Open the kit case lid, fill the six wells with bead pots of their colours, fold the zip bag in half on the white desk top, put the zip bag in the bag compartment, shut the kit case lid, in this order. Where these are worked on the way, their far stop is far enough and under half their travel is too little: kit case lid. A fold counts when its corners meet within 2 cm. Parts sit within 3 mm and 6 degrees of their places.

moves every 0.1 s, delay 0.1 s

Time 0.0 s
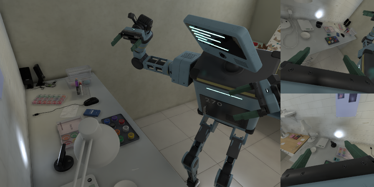C530 R476568485448539424416495554110e499614564 L579592398420552531520475595110e675614352

hold
R500497500 L500497500
R501491501e499493499 L501491501e496496500
R501483501e499486498 L501483501e493491501
R501476501e500479499 L500476500499500501500e493484502
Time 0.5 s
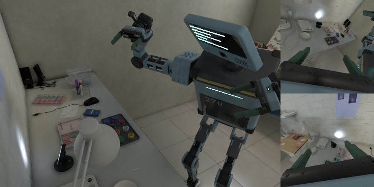C530 R476564485448538424416495554110e499610564 L580588398420552531520475595110e673612352

R501472501499500500500e501474501 L500473500e493480502
R500476500e501477501 L500476500e496480502
R500481500e501481501 L500481501e498482502
R500483500500500501500e501484501 L500484500e499485502
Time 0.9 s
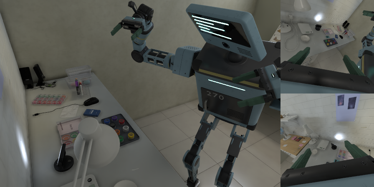C530 R476554485448538423416495554110e499602564 L580578398420551530520476595110e672605353

R500485500e501485501 L500485500e499487502
R500486500e501485501 L500485500e500486503
R500485500e501483501 L500484500e500485504
R499485499e501483500 L500485499e502485504
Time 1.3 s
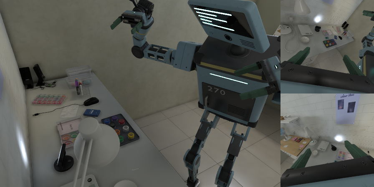C530 R477546485448537423416494554110e500593565 L580570399420551530520476595110e671597354

R498492498501500499500e500489499 L499492499501500499500e504490504
R499499498e499497498 L499500498e501498503
R499501499 L499501499
hold
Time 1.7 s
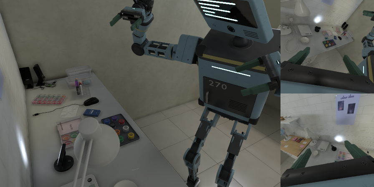C530 R476544484448539424416494554110e499590565 L579569398420552531520475595110e672595356

hold
hold
hold
L500500500 B501497498
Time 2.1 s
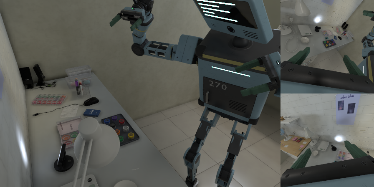C530 R476544485448538424416494554110e499590564 L579568398420552531520475595110e672595355

B503492496
B506487494
B508483492
B509479489
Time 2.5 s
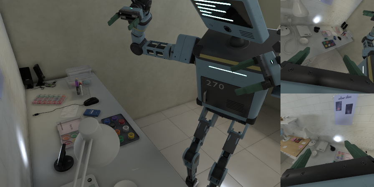C530 R472544488447538424417494555110e497590567 L574568400420552532522475594110e667595356

B510476487
R500500501 B511473486
B513470485
B514467483
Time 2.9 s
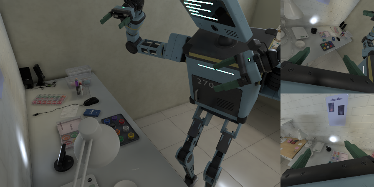C530 R459544499443538427420494559110e487590577 L557568406422552535526475593110e646595358

B515465482
B515464482
B515464481
B515463481
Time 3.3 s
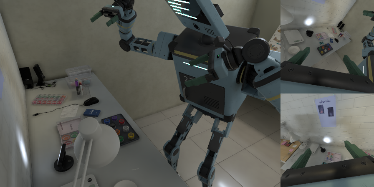C530 R444544512440538430423495563110e478590587 L538569414424552539531475592110e628595361

B515463481
B515464482
B515466482
B514468483
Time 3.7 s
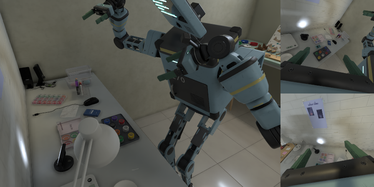C530 R429544528436538433426495567110e467590601 L517569425426552544536475590110e604595367

B513470484
B511473486
B510476488
B509480490
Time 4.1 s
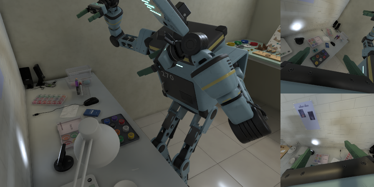C530 R417544541433538436430495571110e459590612 L500569434429552547540475588110e584595372

B507484492
B505488494
B503492496
hold
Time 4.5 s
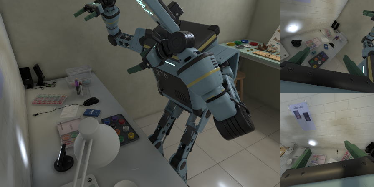C530 R412544548432538438431495573110e454590620 L492569439430552549542475587110e572595376

hold
hold
hold
hold
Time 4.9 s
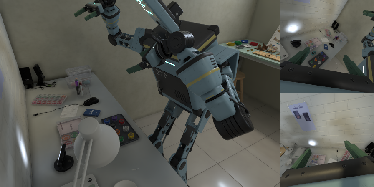C530 R412544548431538438431494573110e454590620 L492568439430552549542475587110e572595376

hold
hold
R499502498499500499500
R497505497499500498500
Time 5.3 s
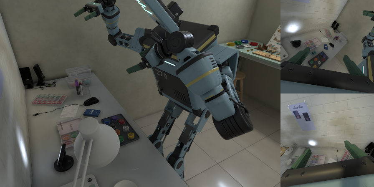C530 R412544548431538438431495573110e454590620 L492568439430552549542475587110e572595376

R495507496498500496500
R493509494497501495500
R492511492497501494500
R491514490497500493500e496506496
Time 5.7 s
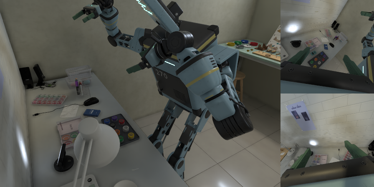C530 R409548545434541437432502573110e453591619 L492568439430552549542475587110e572595376

R490517488496500492500e494508493
R489520486495501491500e495510494
R489522484495501490500e496509495
R489525482495501489500e496510495
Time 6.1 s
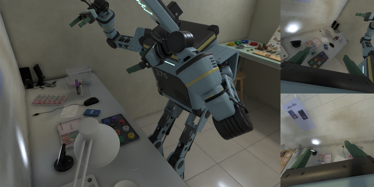C530 R405556540439545435434516573110e452594617 L492568439430552549542475587110e572595376

R489527480494502488500e495510493
R489530478495502487500e494511492
R490532477495501487500e495511492
R492533477496502487500e494512490
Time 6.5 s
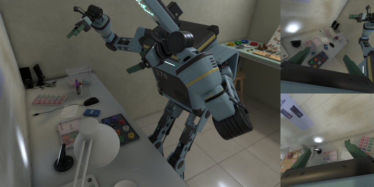C530 R400568530446551432440534573110e449599614 L492568439430552549542475587110e571595376

R494535476498502487500e493512489
R495536475500501489500e492511487
R496537476502501490500e492511487
R499537475503501491500
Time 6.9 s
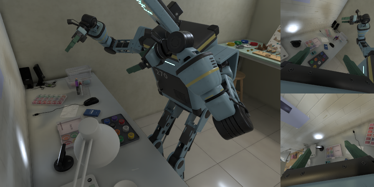C530 R397586518456559433450546573110e445605608 L492569439430552549542475587110e572595376

R501538474504501491500
R503537473504500492500e491508484
R505537473504500493500e492506485
R508537473505500493500e492505484
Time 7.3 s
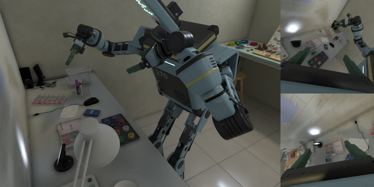C530 R398601508463568436456548576110e442608603 L492569439430552549542475587110e572595376

R510537473506500494500e491504482
R511537473507499495500e491504481
R513536474507499495500e491503481
R514533476507499496500e492501482
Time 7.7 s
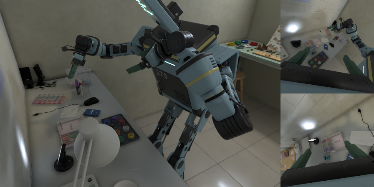C530 R402617496470577443460544580110e438610595 L492568439430552549542475587110e572595376

R515533478507499497500e492501482
R515532479507499498500e493500482
R515531481507499499500e493499482
R515528484507499500500e493497483
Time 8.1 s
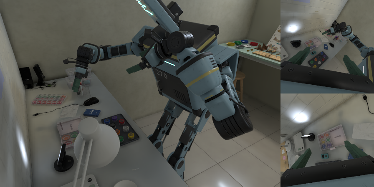C530 R409634485474584453460536585110e434610584 L492568439430552549542475587110e572595376

R515529487508499500500e494498483
R514526488508498501500e494496483
R513524490507498502500e495495484
R511523493507499502500e495495486
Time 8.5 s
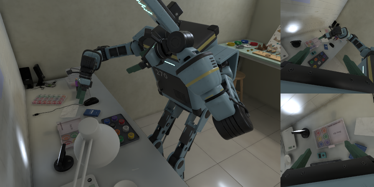C530 R415645480474589461458526587110e432609578 L492568439430552549542475587110e572595376

R509520494506499502500e496495486
R508519496506499503500e496496488
R507517498506499503500e497495488
R506516499506499503500e497495490
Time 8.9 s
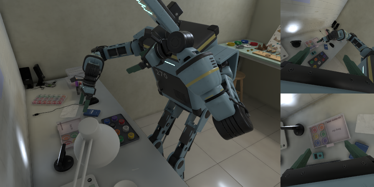C530 R420655478471591471456514589110e429606571 L492569439430552549542475587110e572595376

R504512499505499504500e497494491
R502511501505499504500e497494492
R501507502504499504500e498495494
R500506502504498503500e499496495
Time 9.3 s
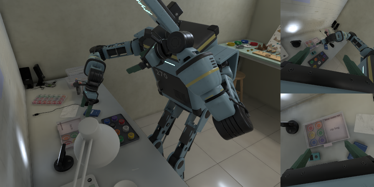C530 R421659478466591477454505589110e428604567 L492569439430552549542475587110e572595376

R500505501503499503500e499496495
R499503501502499502500e499497496
R500503501502499501500e499498498
R500501501501500501500
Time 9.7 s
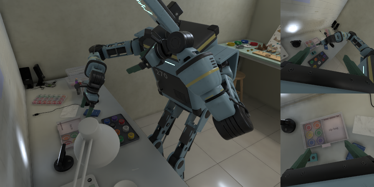C530 R420661479463591480452500588110e428603566 L492569439430552549542475587110e572595376

R500500500
hold
hold
hold
R502511498500500500460
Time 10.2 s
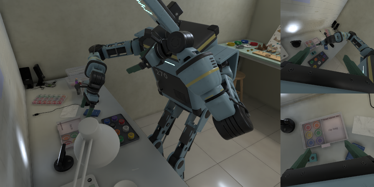C530 R420661479463591480453500588110e428603565 L492568439430552549542475587110e572595376

R505523497500499500460
R507532496500499500460
R505534496500500500467
R502531496
